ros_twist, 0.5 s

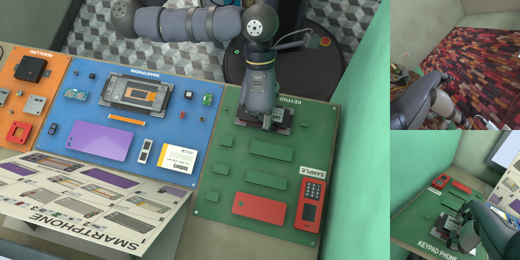R 501 -158 30, 8 22 -97, 94 -33 0, 17, tips 17 24 107, 17 69 108, 7 45 64, -10 42 58, -21 41 52. L 537 280 286, 89 -45 5, -41 -84 -36, 96, tips 15 12 123, 21 -106 124, 4 -106 125, -13 -107 122, -28 -104 102. Camera 822 -257 804, -36 -10 -93, 5 99 -13

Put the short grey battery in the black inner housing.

right_twist: {linear: {x: -0.001, y: 0.001, z: -0.011}, angular: {x: 0.00, y: 0.00, z: 0.00}}
right_gripper: {position: 0.002}
right_thumb: {thumb_x: 0.000, thumb_y: 0.000, thumb_z: 0.000}
right_index: {index_x: 0.000, index_y: 0.000, index_z: 0.000}
right_middle: {middle_x: 0.000, middle_y: 0.000, middle_z: 0.000}
right_ring: {ring_x: 0.000, ring_y: 0.000, ring_z: 0.000}
right_little: {little_x: 0.000, little_y: 0.000, little_z: 0.000}
left_twist: {linear: {x: 0.000, y: 0.000, z: 0.000}, angular: {x: 0.00, y: 0.00, z: 0.00}}
left_gripper: {position: 0.096}
left_thumb: {thumb_x: 0.000, thumb_y: 0.000, thumb_z: 0.000}
left_index: {index_x: 0.000, index_y: 0.000, index_z: 0.000}
left_middle: {middle_x: 0.000, middle_y: 0.000, middle_z: 0.000}
left_ring: {ring_x: 0.000, ring_y: 0.000, ring_z: 0.000}
left_little: {little_x: 0.000, little_y: 0.000, little_z: 0.000}
